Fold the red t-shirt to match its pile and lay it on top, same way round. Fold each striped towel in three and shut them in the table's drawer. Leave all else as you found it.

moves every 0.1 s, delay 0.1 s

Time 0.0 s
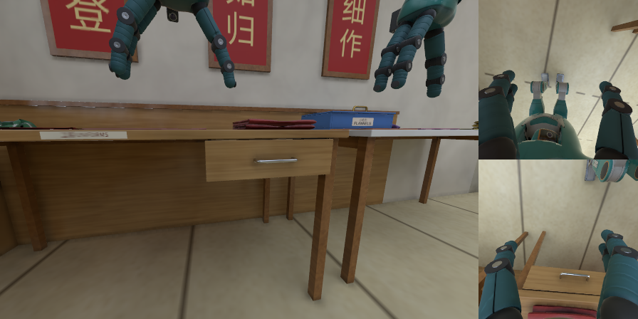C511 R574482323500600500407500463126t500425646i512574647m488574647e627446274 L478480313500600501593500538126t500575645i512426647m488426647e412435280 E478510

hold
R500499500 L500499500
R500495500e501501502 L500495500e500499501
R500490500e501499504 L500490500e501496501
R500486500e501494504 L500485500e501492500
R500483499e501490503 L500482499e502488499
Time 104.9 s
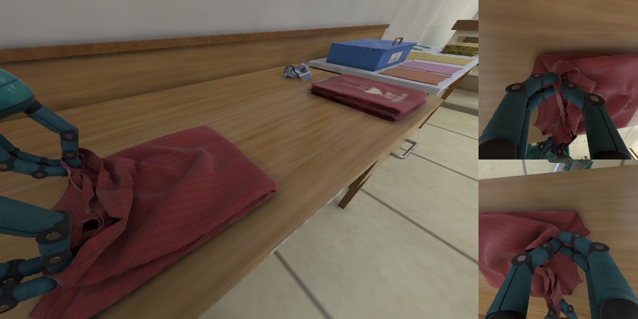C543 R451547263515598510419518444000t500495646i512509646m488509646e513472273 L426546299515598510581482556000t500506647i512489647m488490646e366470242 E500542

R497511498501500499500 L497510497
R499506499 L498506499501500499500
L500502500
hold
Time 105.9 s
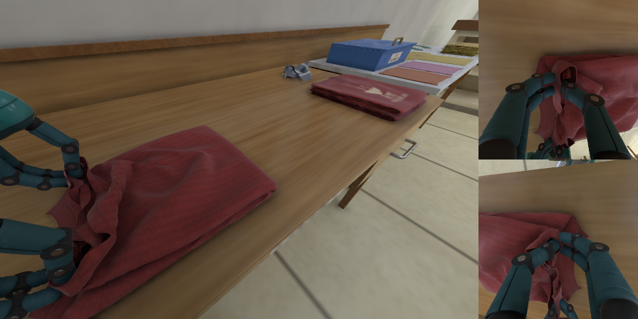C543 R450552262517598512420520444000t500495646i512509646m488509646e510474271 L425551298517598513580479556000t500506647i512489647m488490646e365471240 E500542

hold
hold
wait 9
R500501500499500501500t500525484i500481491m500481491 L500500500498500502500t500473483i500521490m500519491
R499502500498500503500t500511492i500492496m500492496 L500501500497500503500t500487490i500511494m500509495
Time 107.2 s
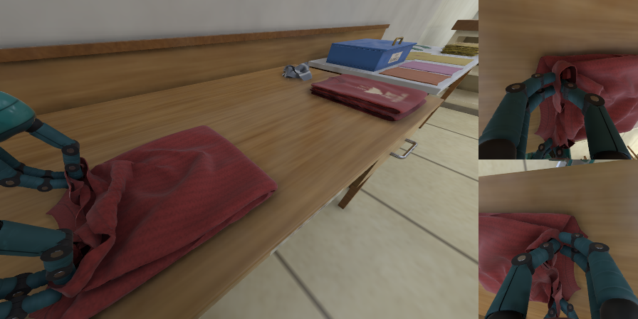C543 R450552262516598512420520444000t500495646i512509646m488509646e510474271 L425551298517598512580479556000t500506647i512489647m488490646e365472240 E500542

R499502499497500504500t500491498i500507499m500507499 L500502500497500504500t500508497i500496498m500495499
R499501499497500504500t500481500i500514501m500514501 L499502500497500504500t500518499i500489500m500487500
R499501499497500503500t500480501i500515501m500516501 L498501499497500504500t500519500i500486501m500486501
R498502498497500504500m500511501 L497501499497500504500t500514501
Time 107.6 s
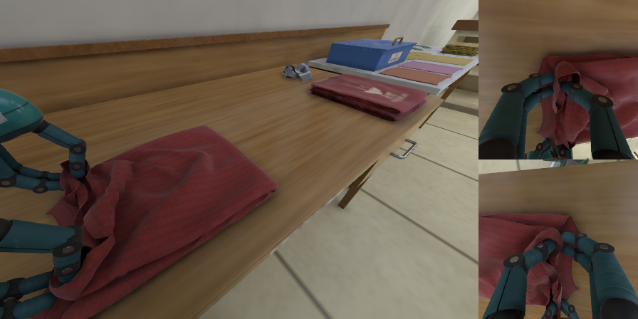C543 R450553261511599508419514443015t500484645i512516646m488516646e512475272 L424552298511599508581486557015t500516645i512484646m488483646e366473243 E500542

R497502497497500504500t500495500i500505500m500504500 L497501499497500504500t500505501i500495501m500496501
R498502498497500504500i500501500 L497502499497500504500i500499500
R497502498497500504500t500501500 L496502499497500505500t500499500e504498507
R497501497497500504500i500499500 L496501498497500505500t500495499i500504499m500504499
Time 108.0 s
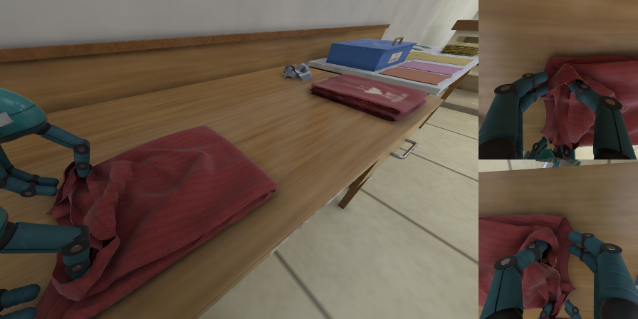C543 R448554260505600504418507443031t500475645i512524647m488523646e515477274 L423553297505600503582494557031t500525646i512476647m488476647e367474245 E500542

R497501496496500505500 L496500498496500505500t500493498i500506499m500506499
R497501496496500506500 L495502498496500505500t500495499i500504500m500504499
R496501495496500506500 L494501499496500506500t500503500i500498500m500498500
R495501493495500506500 L492501498496500506500t500505501
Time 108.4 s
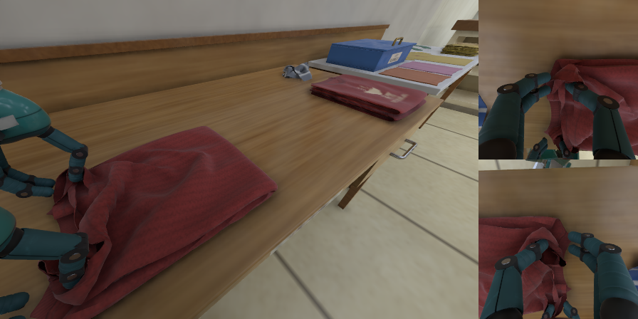C543 R447554259498600499418497443030t500476645i512523647m488523646e518479275 L421553296497600498582503557021t500519644i512481646m488481646e369474248 E500542

R494501492495500506500 L491501497495500506500
R494501492496500506500 L490501497495500506500
R493500492496500506500 L490500497496500506500
R493500492496500505500 L490500496497500505500
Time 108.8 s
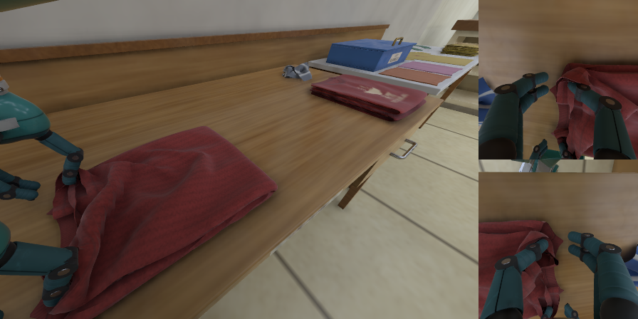C543 R444555255489599492419486443030t500476646i512523647m488523646e521482276 L416554295488599491581515557030t500524645i512477646m488477646e371474250 E500542

R492500491497500504500 L489500495497500504500
R491500490498500503500 L488500494498500503500
R491499491498500502500 L489500494498500503500
R492499493498500502500 L490499495498500503500
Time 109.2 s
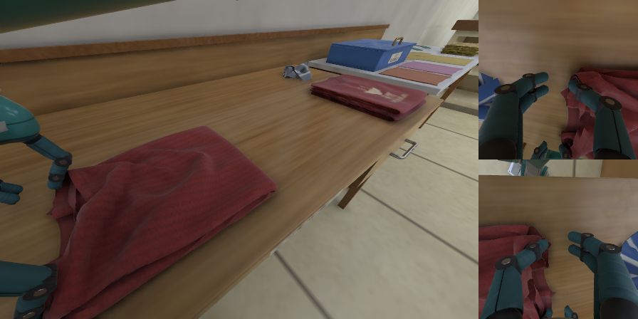C543 R440555251483598488420480444030t500476646i512523647m488523646e521484275 L411554292483598488580521556030t500524645i512477646m488477646e371473250 E500542

R495497496499500502500 L494497497
R498494498 L498493499
R501485501500500500500 L502485500
R502477503500500499500 L504478500500500499500
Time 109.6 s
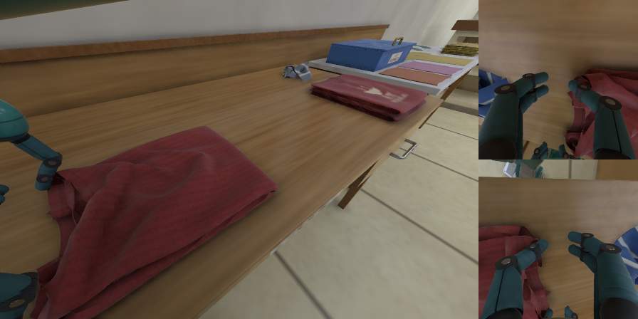C543 R438553250481597487420477444030t500476646i512523647m488523646e520484275 L409551291481597486580523556030t500524645i512477646m488477646e370472249 E500542

R503473505501500499500 L505474501501500499500
R503474506501500498500 L506474501501500499500
R504479507501500498500 L508479502501500498500
R505485507501500498500 L508485503501500498500
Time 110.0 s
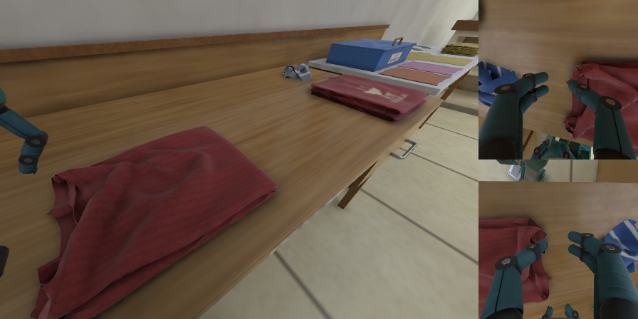C543 R440542252483598488420479444030t500476646i512523647m488523646e521478277 L412541292483598488580521556030t500524645i512477646m488477646e369468249 E500542

R507490509502500498500 L510489504501500498500
R508492510502500497500 L513491506501500498500
R510492512502500497500 L515493507502500497500
R513493514502500498500 L516494508502500497500
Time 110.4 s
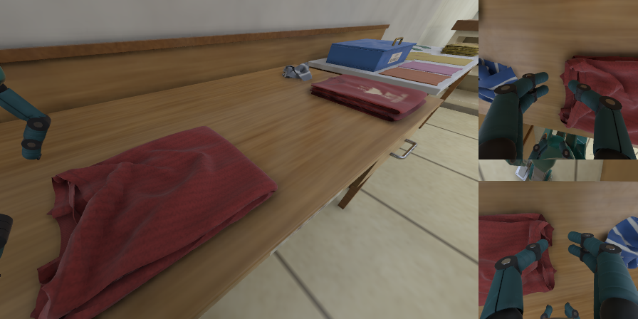C543 R443537256487599491419484443030t500476646i512523647m488523646e522474278 L417536294486598490581518557030t500524645i512477646m488477646e370466250 E500542

R515494515501500498500 L519494509502500498500
R516495516501500497500 L520495511501500498500
R517496518502500497500 L522496512501500497500
R518497518502500498500 L522497512502500497500
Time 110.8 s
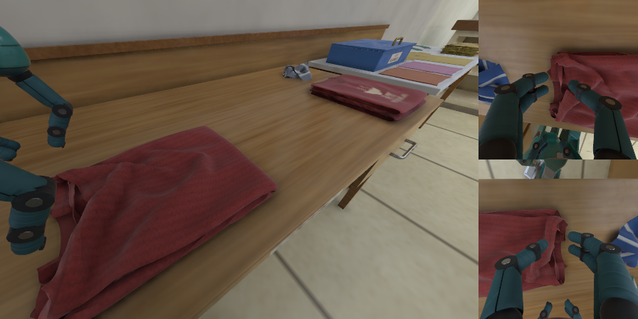C543 R450534263490599493419488443030t500476646i512523647m488523646e527471280 L425534298489599492581513557030t500524645i512477646m488477646e373467255 E500542

R519498518502500498500 L523497513502500498500
R518499518501500498500 L522499512502500498500
R511499511501500498500 L514500507
R504500504 L505500503
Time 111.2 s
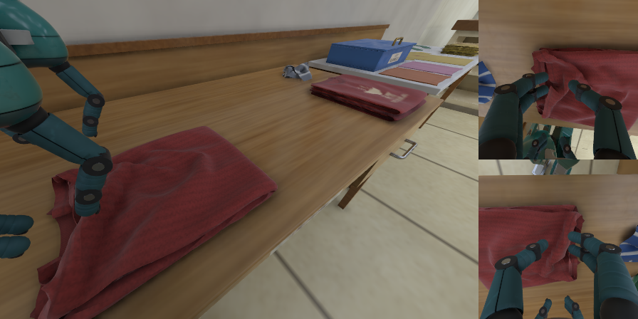C543 R458534270493600495418491443030t500476646i512523647m488523646e534469283 L435533303493600494582509557030t500524645i512477646m488477646e378470261 E500542

hold
hold
R505501505500497499500t500496500i500505500m500504500 L512502505500500499500t500505500i500495500m500495500
R510503510501495499500t500493500i500507500m500507500 L525504511501500498500t500507500i500493500m500493500
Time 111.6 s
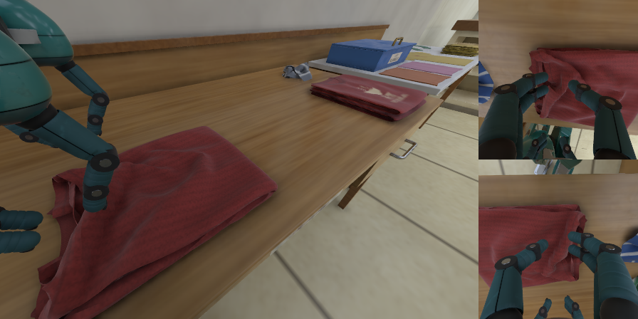C543 R458534270494600496419492442030t500476646i512523647m488523646e535469283 L435533303493600495582509557030t500524645i512477646m488477646e379470262 E500542

R512505512501495499500 L530506514502500498500t500506500
R512506511502495498500 L529507513502500498500
R511507510502494498500 L526508511502500498500
R510508509502494498500 L523509509502500497500e514505512
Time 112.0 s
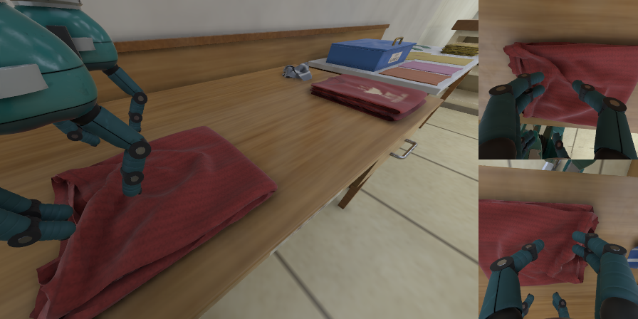C543 R463536275496600497423496436044t500469646i512529647m488530646e538469284 L448536309496600497582505557043t500531645i512470646m488471646e387474268 E500542

R509510508502494498500 L519511508502500497500
R507511507502495498500 L516512505502500498500
R506513505501496498500 L512514503502500498500
R505517504 L508518501
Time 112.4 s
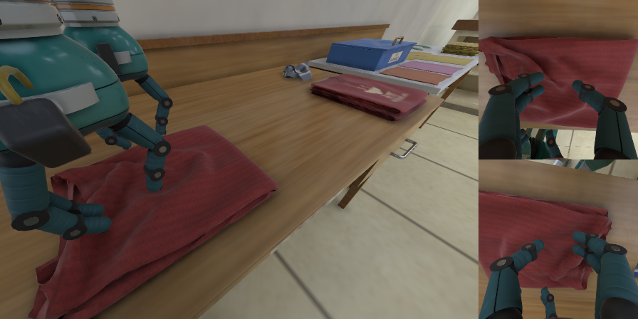C543 R467540278499600500429499430044t500469646i512530647m488530646e540470285 L456540312499600499582501557044t500531645i512470646m488470646e392476273 E500542

R504521503 L507521500
R503522502 L506522500
R502520501 L504520499
R499515499 L499515498
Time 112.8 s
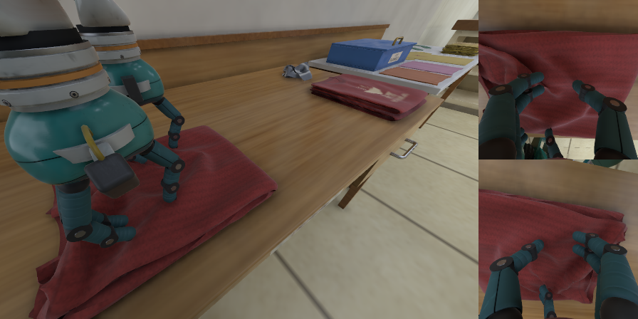C543 R469549280500600500430500429044t500469646i512530647m488530646e541474285 L459549312500600500582500557044t500531645i512470646m488470646e395481273 E500542

R493511495 L490510493
R488508490 L482506488
R485506487 L477504485
R485504486 L477503485
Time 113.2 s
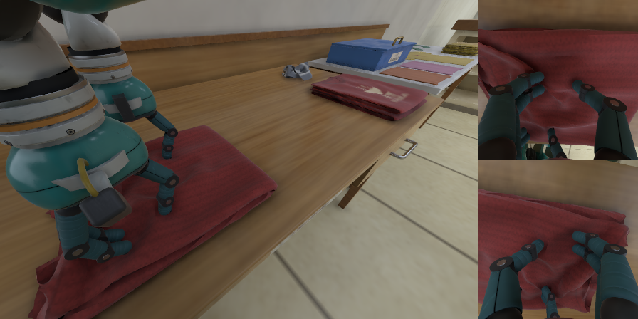C543 R465553277500600500430500429044t500469646i512530647m488530646e538478283 L454553308500600500582500557044t500531645i512470646m488470646e392483271 E500542

R485502487 L479502487
R486501488 L480501488
R486501488 L480501488
R486501488 L479501488
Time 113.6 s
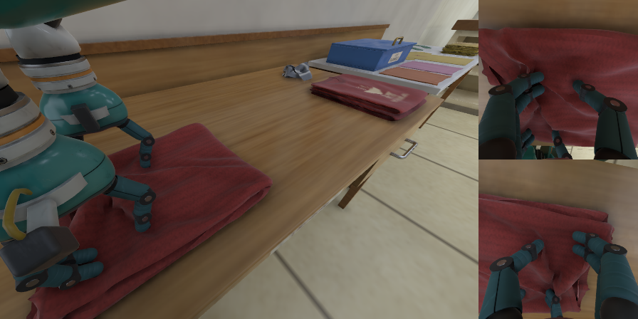C543 R459554271500600500429500429044t500469646i512530647m488530646e531479281 L445554303500600500582500557044t500532646i512470646m488470646e383481264 E500542

R486501488 L480501488
R487501488 L481501488
R488501489 L481500489
R488500489 L481500490
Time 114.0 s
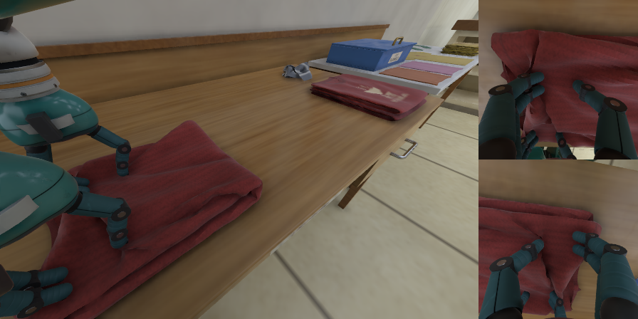C543 R453555266500600500429500429044t500468646i512530647m488530646e525480278 L436554298500600500582500557044t500532646i512470646m488470646e377479257 E500542

R488500489t500501500 L482500491
R488501489 L483501491i500500501
R489501490 L483500493
R491500491 L484500493
